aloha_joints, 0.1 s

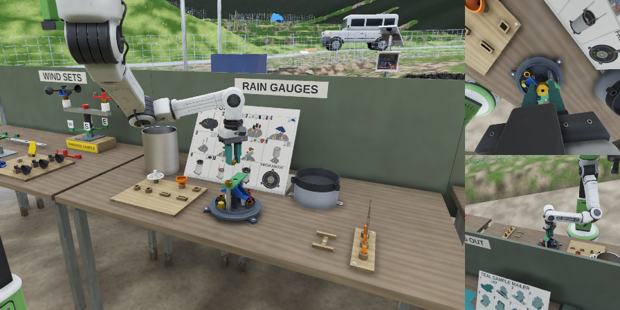R joints -28 51 83 101 -52 -103 -118, 702 -210 161, 0 1 -100, 79 -62 -1, 25. Torso joints 541. Base. Camera -285 -599 548, 88 35 -33, 37 -93 0
[-0.485, 0.881, 1.447, 1.758, -0.902, -1.791, -2.059, 0.26, 0.541, 0.000, 0.000, 0.000]

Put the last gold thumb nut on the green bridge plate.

[-0.399, 0.909, 1.434, 1.711, -0.920, -1.763, -2.174, 0.00, 0.542, 0.000, 0.000, 0.000]
